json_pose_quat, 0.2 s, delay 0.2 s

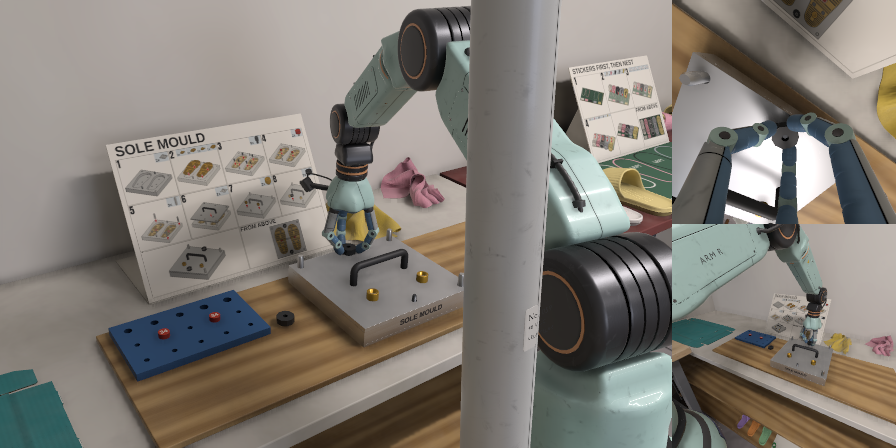R 586 -145 68, 1 1 -100, 8 -100 0, 24, tips 0 -18 146, 19 1 145, -16 17 146. Base. Camera -297 527 657, 73 -53 -44, -58 -82 3
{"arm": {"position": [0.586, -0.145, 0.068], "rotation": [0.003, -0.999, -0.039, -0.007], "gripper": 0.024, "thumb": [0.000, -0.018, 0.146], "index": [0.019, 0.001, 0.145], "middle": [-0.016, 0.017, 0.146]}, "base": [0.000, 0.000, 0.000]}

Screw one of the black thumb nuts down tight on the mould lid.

{"arm": {"position": [0.584, -0.146, 0.069], "rotation": [0.003, -0.981, 0.192, -0.007], "gripper": 0.009, "thumb": [0.001, -0.004, 0.139], "index": [-0.008, 0.009, 0.134], "middle": [-0.004, -0.011, 0.134]}}
